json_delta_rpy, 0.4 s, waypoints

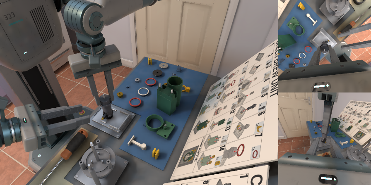R 452 -154 86, 39 85 -34, 91 -42 0, 46. L 485 -78 102, 1 -1 -100, -59 -80 0, 34. Camera 808 -386 538, -38 61 -70, 87 49 -4

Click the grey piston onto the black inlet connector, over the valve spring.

{"right": {"position": {"x": -0.5, "y": 0.1, "z": -0.1}, "rotation": {"roll": 0.0, "pitch": 0.0, "yaw": -0.1}}, "left": {"position": {"x": -0.9, "y": 1.2, "z": -18.0}, "rotation": {"roll": 0.2, "pitch": 0.0, "yaw": 0.0}, "grip": 0.18}}
